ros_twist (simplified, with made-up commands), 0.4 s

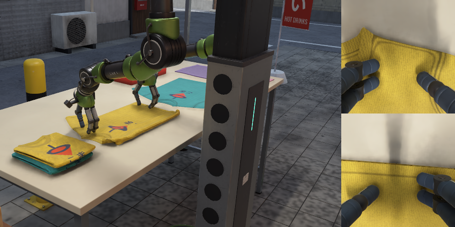R 407 -195 23, 0 5 -100, -99 -16 0, 45, tips 0 -31 146, 12 30 147, -12 30 147. L 411 166 24, 0 -5 -100, 98 -22 2, 44, tips 0 31 146, 12 -30 147, -12 -30 147. Base. Camera -601 1137 603, 51 -78 -35, -83 -56 4

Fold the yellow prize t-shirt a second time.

right_twist: {linear: {x: 0.000, y: -0.001, z: -0.008}, angular: {x: 0.00, y: 0.00, z: 0.00}}
right_gripper: {position: 0.044}
right_thumb: {thumb_x: 0.000, thumb_y: 0.000, thumb_z: 0.000}
right_index: {index_x: 0.000, index_y: 0.000, index_z: 0.000}
right_middle: {middle_x: 0.000, middle_y: 0.000, middle_z: 0.000}
left_twist: {linear: {x: 0.000, y: -0.001, z: -0.011}, angular: {x: 0.00, y: 0.00, z: 0.00}}
left_gripper: {position: 0.044}
left_thumb: {thumb_x: 0.000, thumb_y: 0.000, thumb_z: 0.000}
left_index: {index_x: 0.000, index_y: 0.000, index_z: 0.000}
left_middle: {middle_x: 0.000, middle_y: 0.000, middle_z: 0.000}
cmd_vel: {linear: {x: 0.000, y: 0.000}, angular: {z: 0.000}}
